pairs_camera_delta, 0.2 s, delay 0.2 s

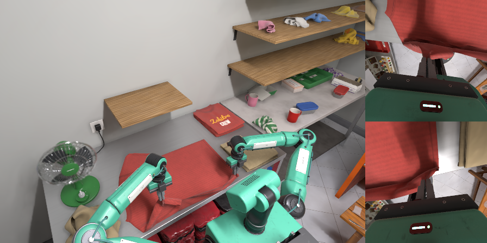R 306 295 1337, 4 84 54, 88 -29 38, 3. L -101 359 1088, 7 87 48, 88 -28 39, 3. Base. Camera 1974, 1 -79 -61

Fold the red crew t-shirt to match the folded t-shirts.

R: position x=-11 y=-10 z=+15 rotation rx=-7.6 ry=+2.7 rz=-3.4 grip=-2 | L: position x=-18 y=-17 z=+25 rotation rx=-5.6 ry=+1.9 rz=-2.5 grip=-1 | base forward=+0 left=+0 turn_left=+0.0
